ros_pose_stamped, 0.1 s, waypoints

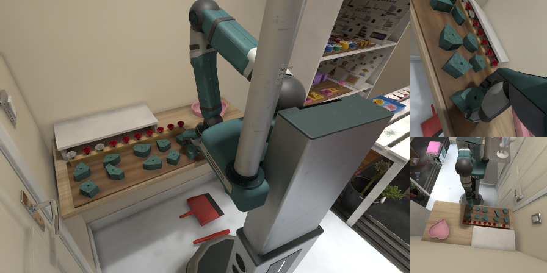R 394 115 50, 10 -16 -98, 84 54 0, 35, tips 16 12 124, 15 81 125, 6 44 71. Base. Camera -331 417 734, 70 -36 -61, -41 -91 6
pose: {position: {x: 0.3941, y: 0.1145, z: 0.0499}, orientation: {x: 0.477, y: 0.873, z: -0.047, w: 0.085}}
gripper: {position: 0.0352}
thumb: {thumb_x: 0.0156, thumb_y: 0.0122, thumb_z: 0.1243}
index: {index_x: 0.0154, index_y: 0.0812, index_z: 0.1254}
middle: {middle_x: 0.0061, middle_y: 0.0436, middle_z: 0.0707}
base: {forward: 0.0000, left: 0.0000, turn_left: 0.000}

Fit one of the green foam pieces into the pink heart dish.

pose: {position: {x: 0.3941, y: 0.1144, z: 0.0850}, orientation: {x: 0.431, y: 0.892, z: -0.059, w: 0.123}}
gripper: {position: 0.0322}
thumb: {thumb_x: 0.0158, thumb_y: 0.0146, thumb_z: 0.1242}
index: {index_x: 0.0157, index_y: 0.0799, index_z: 0.1253}
middle: {middle_x: 0.0061, middle_y: 0.0436, middle_z: 0.0706}
